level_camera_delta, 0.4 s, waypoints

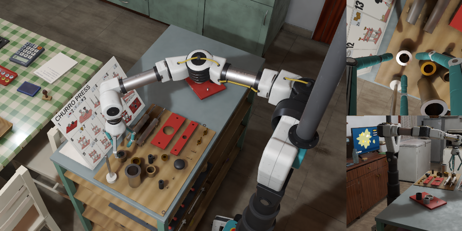R -229 1371 906, 0 100 0, 82 0 -58, 56, tips 0 -35 199, 30 17 199, -30 17 199. Base. Camera 1461, 0 78 62, 100 0 0

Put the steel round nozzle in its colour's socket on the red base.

R500541499500500500501i500500500m500500500 B500500500
